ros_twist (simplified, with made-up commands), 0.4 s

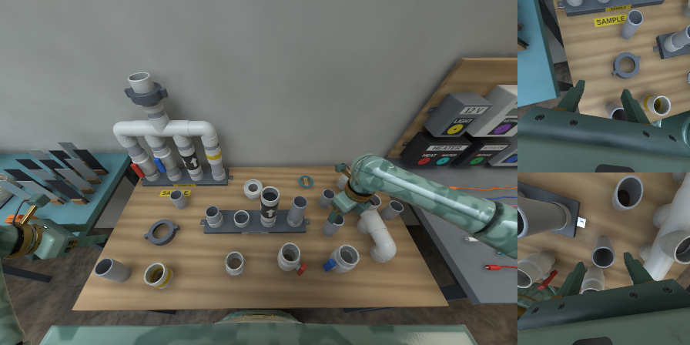R 412 -264 857, 0 1 -100, 50 -86 -1, 70. L 337 472 888, 45 -21 -87, -42 -91 0, 66. Base. Head 0 50. Camera 134 0 1396, 64 0 -77, 0 -100 0

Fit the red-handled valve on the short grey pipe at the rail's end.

right_twist: {linear: {x: -0.004, y: 0.003, z: -0.087}, angular: {x: 0.00, y: 0.00, z: 0.00}}
right_gripper: {position: 0.070}
left_twist: {linear: {x: 0.000, y: 0.000, z: 0.000}, angular: {x: 0.00, y: 0.00, z: 0.00}}
left_gripper: {position: 0.066}
cmd_vel: {linear: {x: 0.000, y: 0.000}, angular: {z: 0.000}}
head: {pan: 0.00, tilt: 0.00}
